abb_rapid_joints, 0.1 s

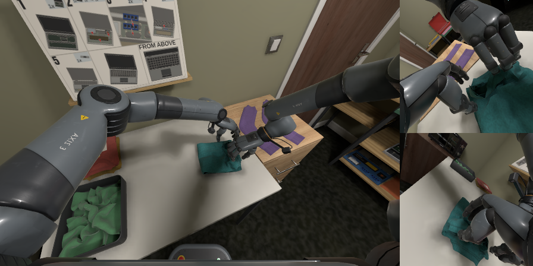R joints 106 53 -142 90 -161 -45 -126, 482 -171 76, -1 16 -99, -13 98 16, 34, tips 17 22 123, 26 72 125, 6 72 124, -15 72 121. L joints 87 20 -99 69 118 -30 -31, 593 -131 72, 1 0 -100, -16 99 0, 61, tips 17 -8 124, 27 -85 125, 6 -86 125, -16 -86 121. Torso joints 737. Base. Head 0 49. Camera 129 0 639, 66 0 -75, 0 -100 0
T_ROB_R: MoveAbsJ [105.7,52.6,-141.9,90.3,-161.2,-45.5,-126.4], vmax, fine, tool0;
T_ROB_R: g_MoveTo 34.3;
T_ROB_R: Set_thumb [16.9,21.5,123.4];
T_ROB_R: Set_index [25.8,72.3,124.9];
T_ROB_R: Set_middle [5.6,72.3,124.5];
T_ROB_R: Set_ring [-14.9,72.5,120.7];
T_ROB_L: MoveAbsJ [87.3,19.7,-99.2,68.6,118.2,-30.2,-30.8], vmax, fine, tool0;
T_ROB_L: g_MoveTo 61.4;
T_ROB_L: Set_thumb [17.0,-7.9,124.0];
T_ROB_L: Set_index [27.1,-85.5,124.9];
T_ROB_L: Set_middle [5.6,-86.2,125.0];
T_ROB_L: Set_ring [-16.1,-86.1,120.9];
Set_torso [736.8];
Set_base [0.0,0.0,0.0];
Set_head [0.0,48.7];

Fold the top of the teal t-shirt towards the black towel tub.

T_ROB_R: MoveAbsJ [103.7,52.1,-140.9,88.9,-161.1,-45.7,-127.0], vmax, fine, tool0;
T_ROB_R: g_MoveTo 34.0;
T_ROB_R: Set_thumb [16.9,21.8,123.9];
T_ROB_R: Set_index [26.1,72.3,124.9];
T_ROB_R: Set_middle [5.6,72.6,124.7];
T_ROB_R: Set_ring [-15.1,72.0,120.8];
T_ROB_L: MoveAbsJ [86.4,18.3,-99.0,66.7,119.2,-30.7,-33.3], vmax, fine, tool0;
T_ROB_L: g_MoveTo 61.6;
T_ROB_L: Set_thumb [17.1,-7.7,124.0];
T_ROB_L: Set_index [26.9,-85.7,124.9];
T_ROB_L: Set_middle [5.6,-86.4,125.0];
T_ROB_L: Set_ring [-15.9,-86.4,120.9];
